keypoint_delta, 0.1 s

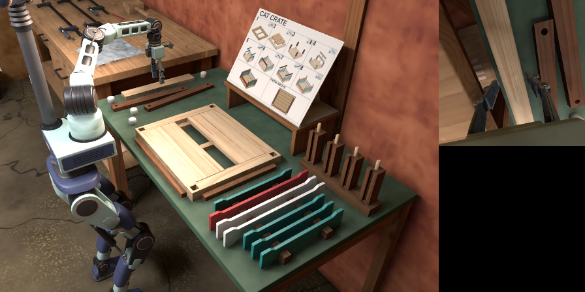R -324 938 1930, 0 100 0, 55 0 -84, 73. Base. Camera 1001, 0 58 81, 100 0 0

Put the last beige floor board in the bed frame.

R500510500 B500500500
